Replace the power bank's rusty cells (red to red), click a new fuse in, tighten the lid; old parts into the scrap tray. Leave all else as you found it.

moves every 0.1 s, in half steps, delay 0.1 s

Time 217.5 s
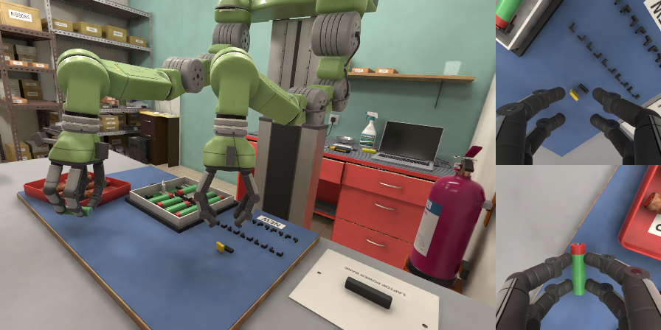C516 R421560363494599485504515599011t519486646i518514646m482514646r482486646e454491444 L495554355501599487599500511031t519524646i518476646m482476647r482524647e540504425

hold
hold
R512480511502512501500 L502498496497488501500
R524464522501528503500 L503498490494474499500
R539470537503548504500 L503498490494468499500
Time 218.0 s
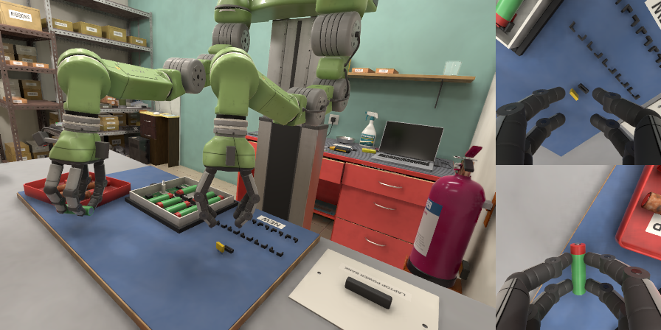C516 R422558364493599486507515599011t519486646i518514646m482514646r482486646e455491445 L495554355502599486599500514031t519524646i518476646m482476647r482524647e540504425

R552486551507564504500 L502498492494466499500
R559496555510574503500 L502498492495466497500
R561498556508578502500 L502500492493468496500e487500491
R563500557509578500500 L502500492493470496500e489500492
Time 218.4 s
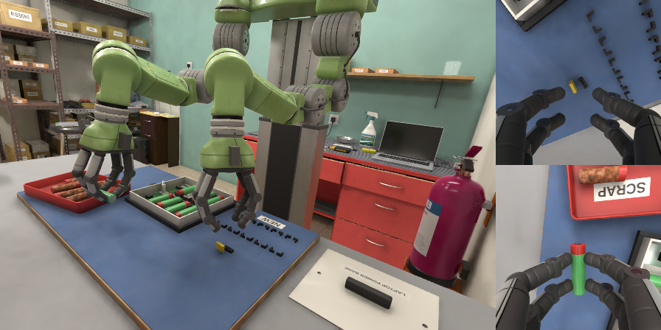C516 R430554372487599492541513590011t519486646i518514646m482514646r482486646e463498451 L496554353506598483594500535031t519524646i518476646m482476647r482524647e539503424

R562500558510580499500 L501500494494472499500e489500492
R562498558510580499500 L500502496496474498500
R562500558511578497500 L502506496496476498500
R560500557509578496500 L503514495495474497500
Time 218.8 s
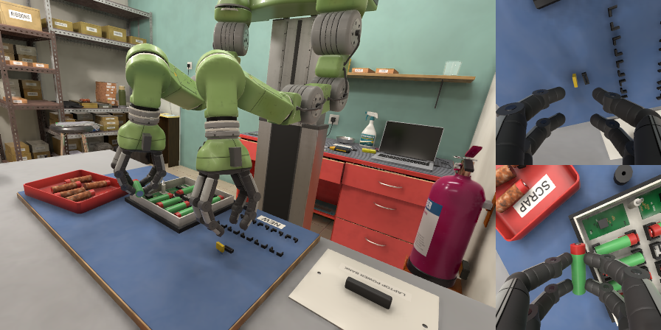C516 R445554385486599507588509547011t519487646i518514646m482514646r482486646e470502456 L496555350513597482582500557031t519524646i518476646m482476647r482524647e536503422

R560498557509580496500 L501522494495472497500
R559498559508580493500 L499516497496482498500
R559500559507578492500
R556500557507574492500
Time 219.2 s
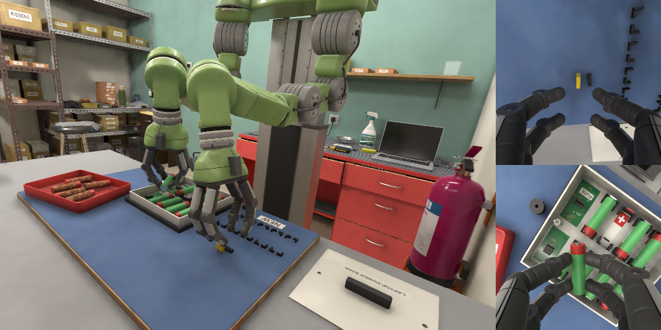C516 R458554397497598518600504492011t519486646i518514646m482514646r482486646e473504462 L497558349518597482571500571031t519524646i518476646m482476647r482524647e534502420

R551502553505566491500
R540512540504550493500
R526522528503534495500
R513516514502518496500
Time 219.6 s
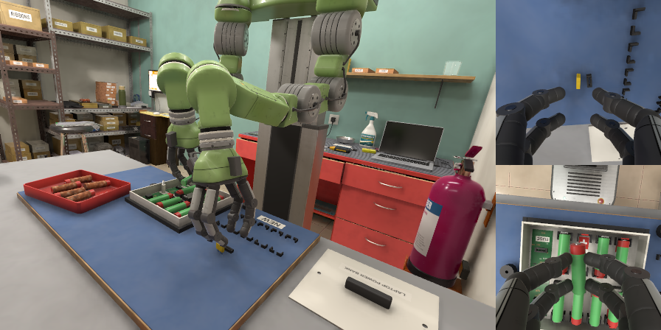C516 R468555407510598518587500450011t519486646i518514646m482514646r482486646e475507471 L497558349518597481571500571031t519524646i518476646m482476647r482523647e534502420

hold
hold
hold
R504512502503500499500
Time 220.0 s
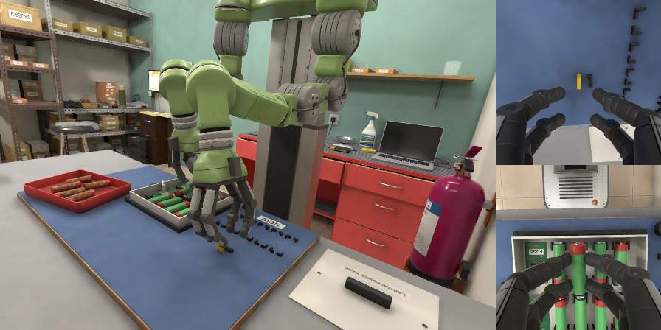C516 R470557409514597518581500441011t519486646i518514646m482514646r482486646e475510473 L496558349518597481571500571031t519524646i518476646m482476647r482523647e534502420

R506524501504500497500e499506493
R504526500e499506497
R502520501e500504500
R499512502e500502500
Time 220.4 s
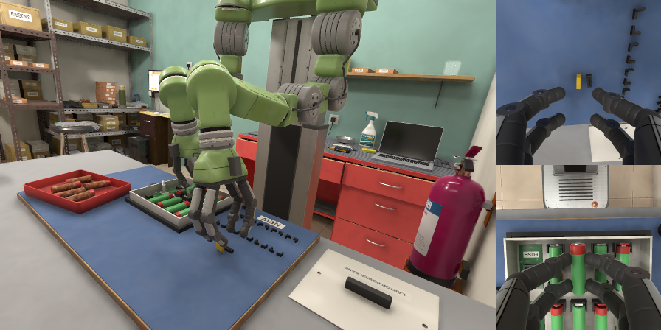C516 R471562409515597520581500441011t519486646i518514646m482514646r482486646e475511472 L497558349518597481571500571031t519524646i518476646m482476647r482524647e534502420

R499504502e498500499
Re498500499
R501500503
hold
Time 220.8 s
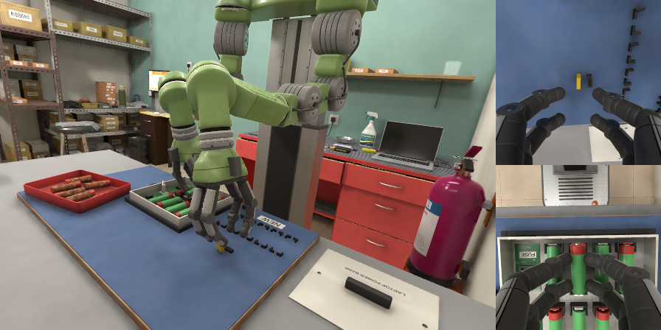C516 R471563409515597520581500441011t519486646i518514646m482514646r482486646e475511472 L497558349518597481571500571031t519524646i518476646m482476647r482524647e534502420

hold
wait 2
R498498499t500506498i500491497m500491497r500509497
R496496498t500501500i500499500m500499500r500501500e498490495 Le499502497
R498492499495500504500t500499500i500501500m500501500r500499500e502492505
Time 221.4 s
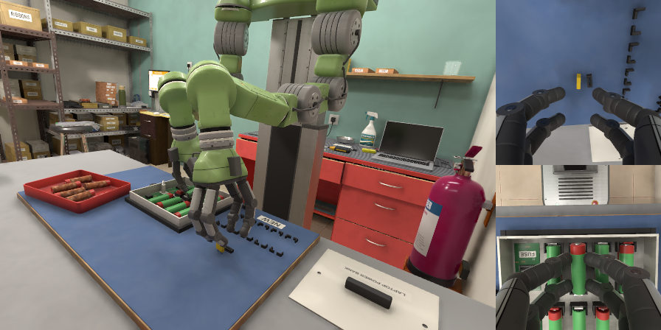C516 R471564409515597520581500441012t519486646i518514646m482515646r482486646e475511472 L497558349518597481571500571031t519524646i518476646m482476647r482523647e534502420

R499486502488500509500t500498500i500501500m500501500r500498500
R508482511477500517500t500498499i500502499m500502499r500498499
R514478521466500525500t500497500i500503500m500503500r500497500
R511482517474500518500t500496500i500505500m500504500r500496500
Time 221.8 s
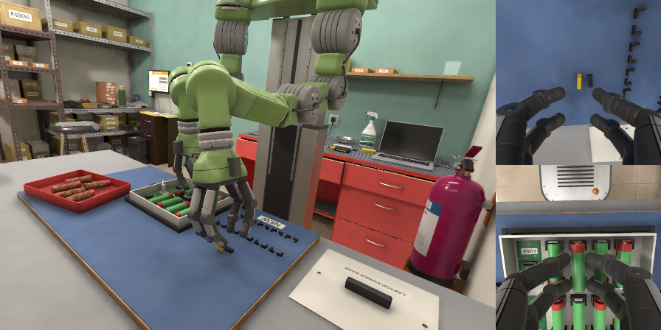C516 R471561409505600507581500441016t519484646i518516646m482517646r482484646e477512478 L496559349518597482571500571031t519524646i518476646m482476647r482523647e534502420

R504492509t500496501m500504501r500496501
Ri500503501
Rt500498500r500498500
Ri500501500m500501500
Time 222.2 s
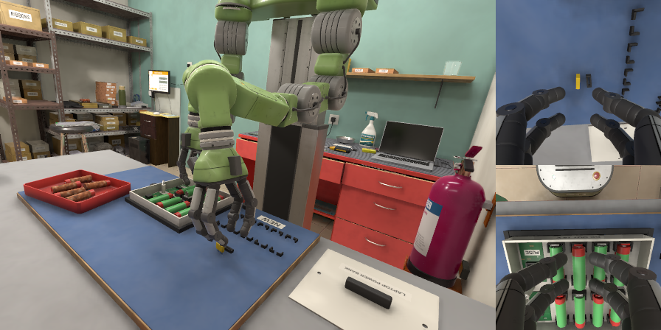C516 R472559411500600499581500441024t519480647i518520646m482520646r482480647e479516485 L497558349518597481571500571031t519524646i518476646m482476647r482524647e534502420

Rt500499500i500501500r500499500
R503496506t500504500i500495500m500495500r500504500 L503496504
R505494507m500495500
R503494506t500505500r500505500
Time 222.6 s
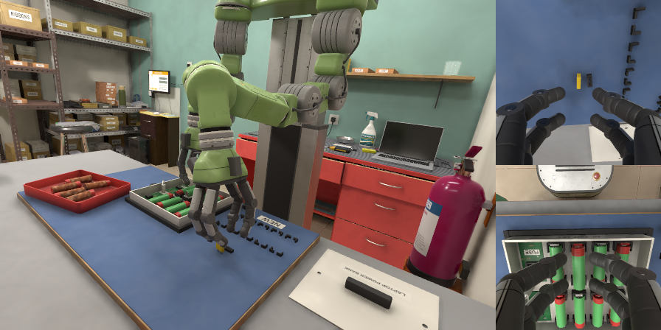C516 R472559411500600500581500441025t519479646i518521647m482520647r482479646e479516485 L497558349518597481571500571031t519524646i518476646m482476647r482524647e534502420

R503496504t500504500i500495500m500495500r500505500
Rt500504500i500495500m500495500r500505500
R501500503t500504500i500495500m500495500r500505500
R501502503t500504500i500494500m500495500r500505500
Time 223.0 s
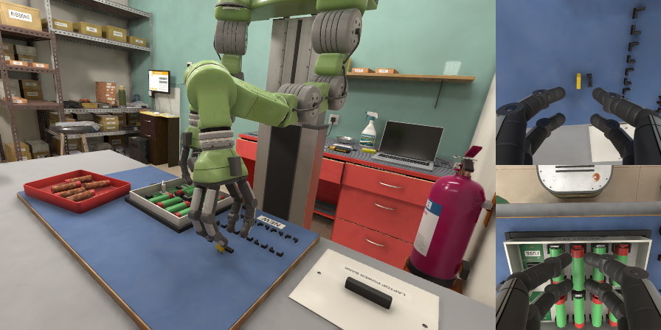C516 R473558411500600500581500441013t519485646i518514647m482514647r482485647e479516486 L497558349518597481571500571031t519524646i518476646m482476647r482524647e534502420

R501504503t500504500i500494500m500495500r500505500
R501504503t500504500i500494500m500495500r500505500
R499506502t500504500i500495500m500495500r500505500
R498508499t500504500m500495500r500505500
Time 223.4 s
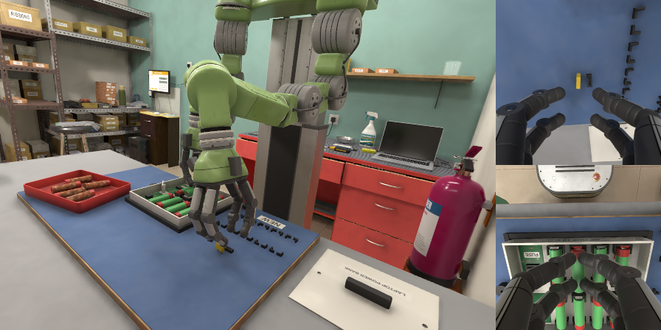C516 R473560411500600500581500441000t519491646i518507647m482508647r482492647e479516486 L497558349518597481571500571031t519524646i518476646m482476647r482524647e534502420

R496510495t500505500
R494512494t500506497i500490495m500491495r500509495
R494518494t500502498i500493497m500494497r500506497
R494520494t500504497i500489495m500491495r500509495
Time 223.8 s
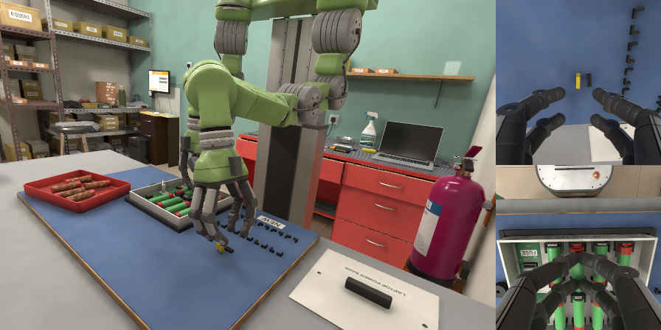C516 R472561410500600500581500441000t519494646i518506647m482506647r482493647e479517485 L497558349518597481571500571031t519524646i518476646m482476647r482524647e534502420

R493522496
R496526500r500509497
R498526504
R501526507m500493497
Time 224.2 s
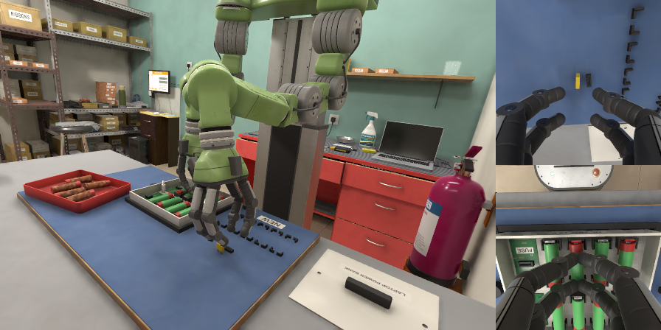C516 R471563408500600499580499441000t519494646i518506647m482505646r482493645e479518484 L497558349518597481571500571031t519524646i518476646m482476647r482524647e534502420

R502526508
R501526510
hold
hold
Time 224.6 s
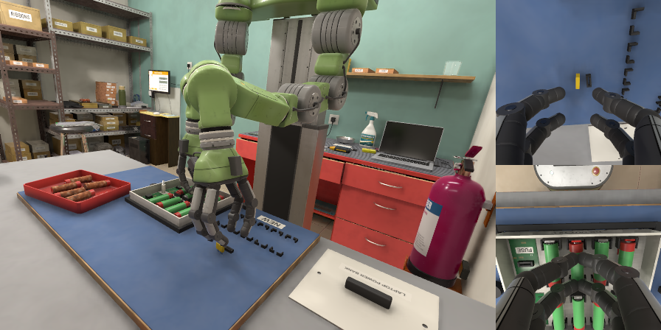C516 R471563409500600498580499440000t519494646i518506647m482505646r482493645e479518484 L497558349518597481571500571031t519524646i518476646m482476647r482524647e534502420

hold
R500500500500500500500
hold
Rm500492497
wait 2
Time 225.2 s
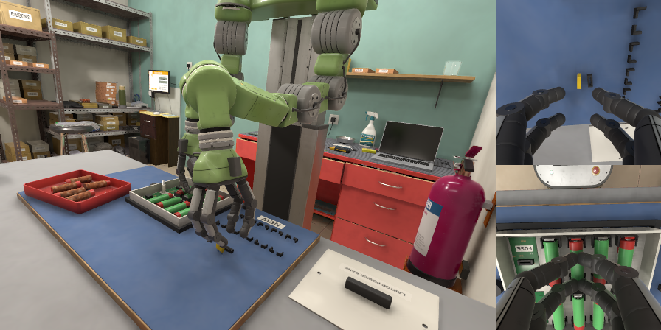C516 R471563408500600498580499440000t519493646i518505647m482506646r482494646e479518484 L496558349518597481571500571031t519524646i518476646m482476647r482524647e534502420

R501498503500500500500
hold
Rm500491496r500509496
Rt500505497i500490495m500490495
Ri500489495r500510495 Lt500499500i500501500m500503500r500498500
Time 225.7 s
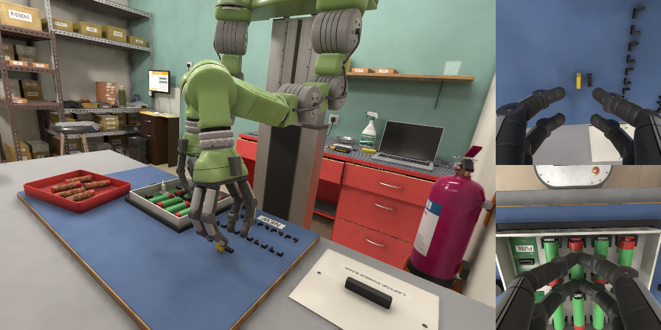C516 R471563408500600498580499440000t519493646i518505647m482506646r482494646e479518484 L497558349518597481571500571031t519524646i518476646m482476647r482524647e534502420

Rt500500499i500496497m500496497r500504497 Lt500496500i500504500m500505500r500495500
Rt500490500i500509499m500509499r500491499 Lm500505500
Rt500483501i500520501m500518501r500482501 Lt500496500i500504500m500504500r500496500
Rt500484501i500520501m500519501r500481501 Lt500499500i500502500m500503499r500497499
Rr500487501 Lt500495498i500508498m500509497r500491497
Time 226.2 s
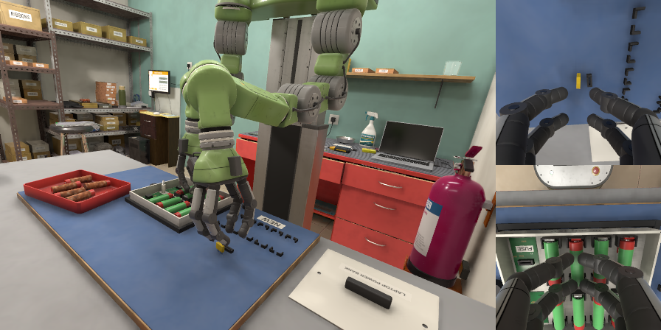C516 R471563408500600498580499440010t519484646i518511646m482512645r482488645e479518484 L497558349518597481571500571024t519520646i518480646m482481647r482519647e534502420

Rt500497500m500506500 Lt499500500i500501500m500502500r500499500
Ri500502500 Lt500495499i500507498m500507498r500493498
Lt500501501i500498501m500496501r500504501
Lm500496501r500504501
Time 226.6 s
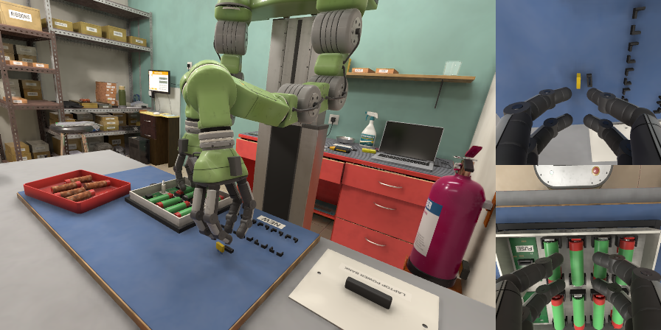C516 R471563408500600498580499440034t519475646i518525647m482525646r482475646e479518484 L497558349518597481571500571015t518516645i518485645m482487645r482513645e534502420

Rt500501500i500499500m500499500r500501500 Lr500505502
Li500498501
hold
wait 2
R503502506503500499500 L501510503
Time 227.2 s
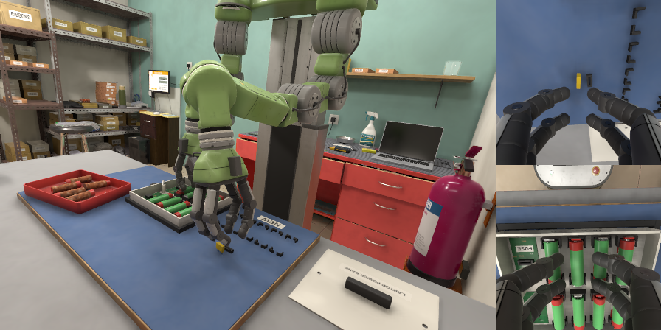C516 R471563408500600498580499440032t519476646i518524647m482524646r482476646e479518484 L497558349518597481571500571020t518518646i518482647m482482646r482518647e534502420

R503500511 L499522502
R502488508 L500528500
R499472506 L500524500
R487458507500496500500 L501518503
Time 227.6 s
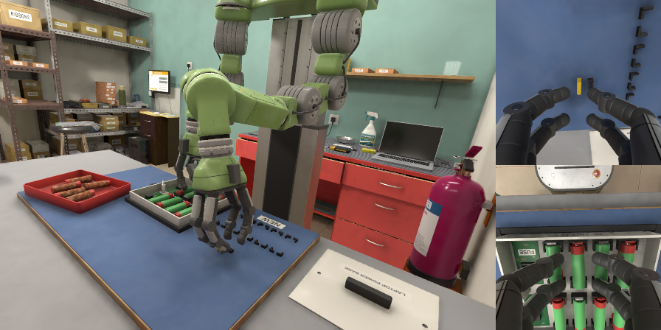C516 R471562409500600499580500440032t519476646i518524647m482524646r482476646e479517485 L496562349518597482571500571020t518518646i518482647m482482646r482518647e534504420

R475454512498494499500 L501510503
R481470510
hold
hold
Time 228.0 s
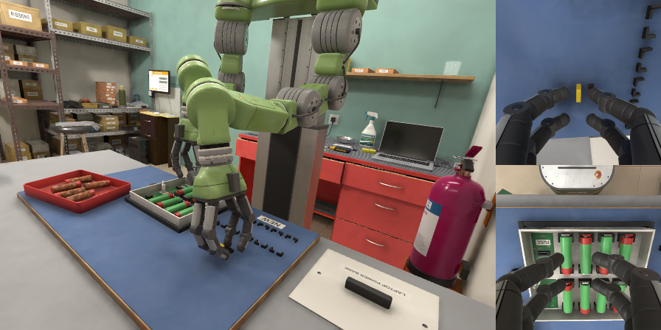C516 R468554411501600498582498443032t519476646i518524647m482524646r482476646e478514485 L497565349518597482571500570020t518518646i518482647m482482646r482518647e534505420

hold
hold
hold
R464494517496494498500 Lt500501500i500505500m500505500r500494500
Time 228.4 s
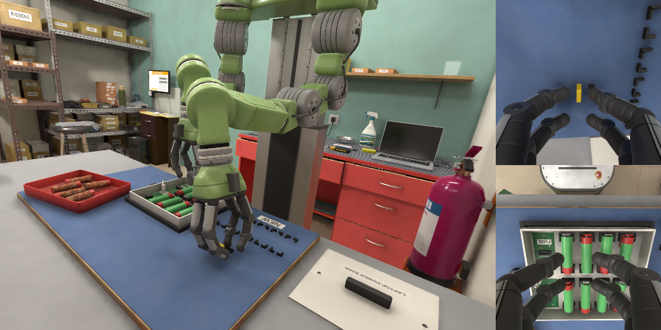C516 R468554411501600499582499442032t519476646i518524647m482524646r482476646e478514485 L497565349518597482571500571020t519518646i518482647m482482646r482518647e534505420

R424490532496488495500
R407488538494484494500 Li500505500m500505500r500494500
R404490539493484496500 Li500505500m500505500r500494500
R406492540493484496500 Li500505500m500505500r500494500
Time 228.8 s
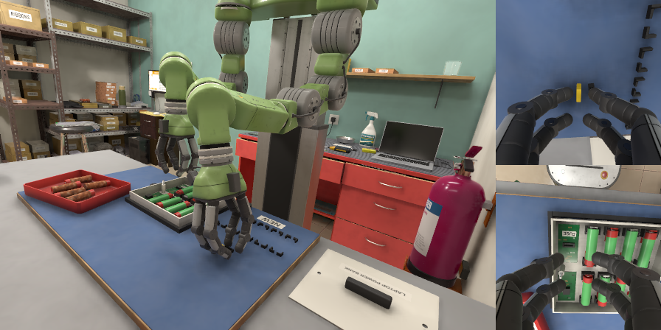C516 R455553416504600496586494449032t519476646i518524647m482524646r482476646e475513489 L497565349518597481571500571017t519519646i518486647m482486647r482513647e534505420

R404490539494484494500 Li500505500m500505500r500494500
R406490540494484494500 L502496501i500505500m500505500r500494499
R407490538493484496500 L502494501i500505500m500505500
R407492538496484495500 L501486503t500497499i500505498m500505498r500495498
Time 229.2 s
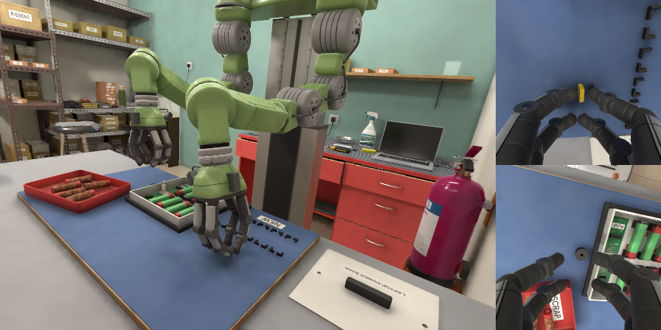C516 R434551424509599491591488460032t519476646i518524647m482524646r482476646e469511491 L497565349518597481571500570012t519519646i518492647m482491647r482507647e534505420

R405490537496484495500 L501478503t500486495i500518490m500519490r500481490
R405490537496484495500 L501470503t500496501i500502500m500503500r500498500
R412492537496484495500 L502464501t500499501i500498502
R446494523 L502476501t500499502m500502500
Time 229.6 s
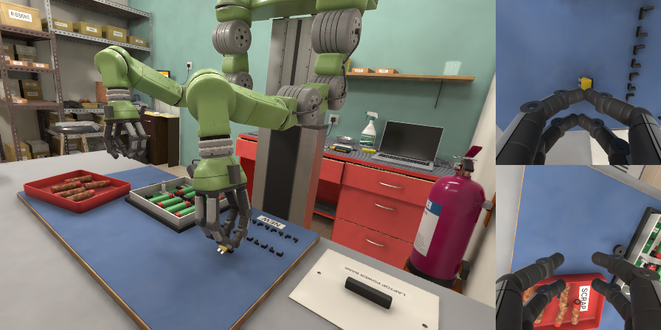C516 R413549431515598488594482472032t519476646i518524647m482524646r482476646e458507490 L496561349518597481571500571000t519513645i518500643m482494646r482505646e534503420

L502490501t500496500
R502498501499500502500 Lt500496500m500503499
Lt500495500
Lt500495500
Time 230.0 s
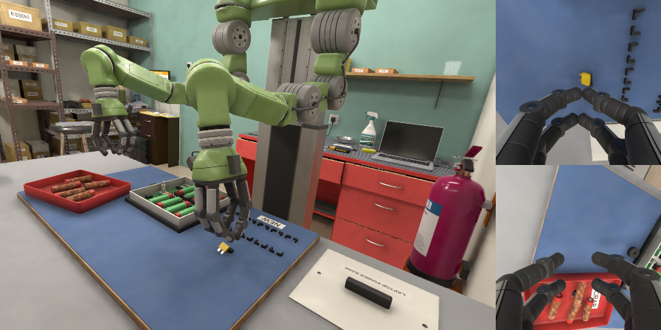C516 R406549434517598488595480476032t519476646i518524647m482524646r482476646e454505489 L496558349518596481571500570000t519512646i518496646m482493647r482507648e534502420

Lt500495500
R502498501 Lt500496498i500506497m500508496r500492496
R490498506500498500500 Lt500498498i500505498m500506497r500494497
R467496514498494499500 L502502501t500503499i500498499m500499498r500501498
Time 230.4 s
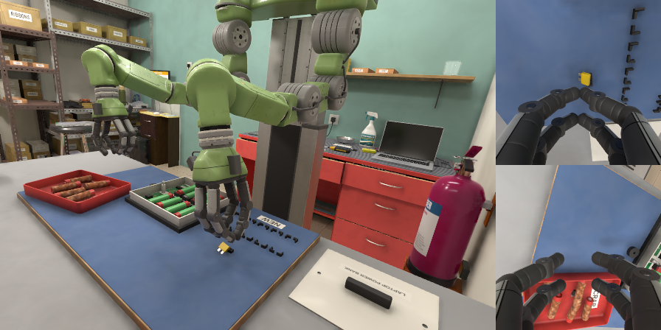C516 R406548434517598487595480476032t519476646i518524647m482524646r482476646e454505489 L496558349518597481571500571000t519508647i518495647m482494647r482506648e534502420

R462494516496494498500 Lt500508500i500489500m500491499r500509499
R479496509 L501502503t500509500i500487500m500488500r500512500
hold
R504498502
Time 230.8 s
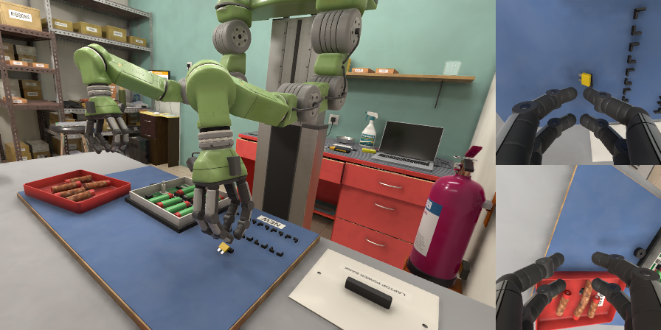C516 R400548436519597487596479480032t519476646i518524647m482524646r482476646e450503489 L496558349518597481571500571006t519513646i518491646m482490646r482510646e534502420

Lm500498500r500502500
hold
hold
R501500498
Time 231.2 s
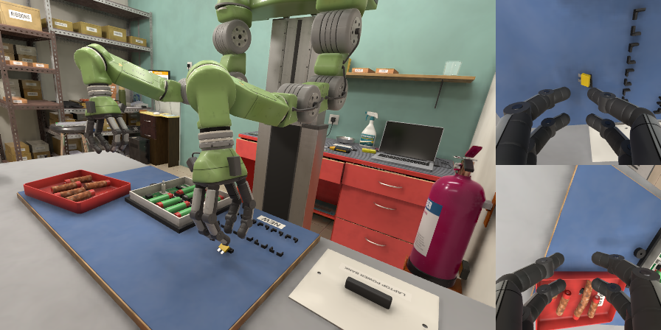C516 R400548437518597487596479480032t519476646i518524647m482524646r482476646e450503489 L496558349518597481571500571019t519518646i518483646m482482647r482518647e534502420

L502498501
hold
R504498502
hold
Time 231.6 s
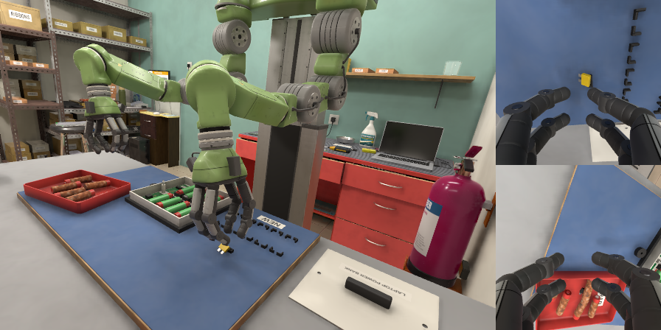C516 R400548436519597487596479480032t519476646i518524647m482524646r482476646e450503489 L496558349518597481571500571020t519518646i518482646m482482647r482518647e534502420

L504500502503498499500t500498500i500502500m500502500r500498500
L509508505509488491500t500495498i500508497m500508497r500492497
L512514507515480485500t500499500i500501500m500502500r500498500
L508518502517484484500t500495498i500508497m500509497r500491497
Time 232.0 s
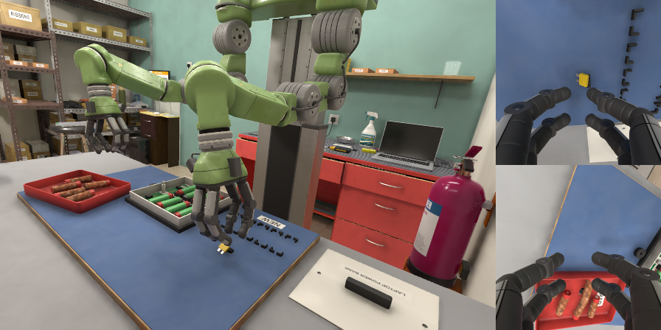C516 R400548436518597487596479480032t519476646i518524647m482524646r482476646e450503489 L497559350521597485568496573016t519516646i518484646m482484646r482516646e533501418

L503520499517494486500t500489496i500516493m500516493r500484493
L502518501511498492500t500501501i500497501m500497501r500503501
L503516504504500497500
L503512504
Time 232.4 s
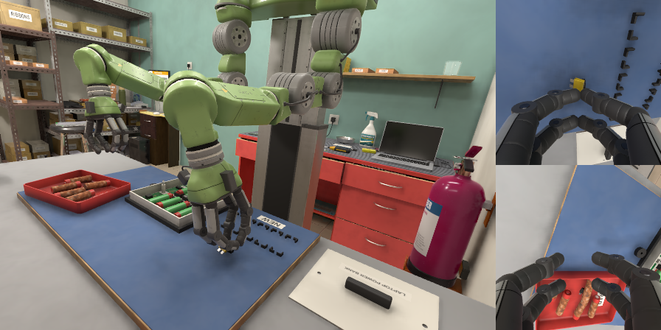C516 R400548436518597487596479480032t519476646i518524647m482524646r482476646e450503489 L498564350532595498562481577000t519509644i518495642m482493643r482507643e527497411

L504506502i500495502
L503502504
L504500505
L504498505
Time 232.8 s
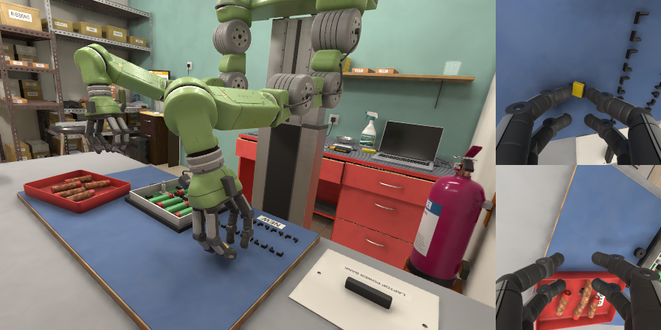C516 R400548436518597487596479480032t519476646i518524647m482524646r482476646e450503489 L499566350532595498562481576016t519516646i518484646m482484646r482516646e527497411

L506498506
hold
L504498505
hold
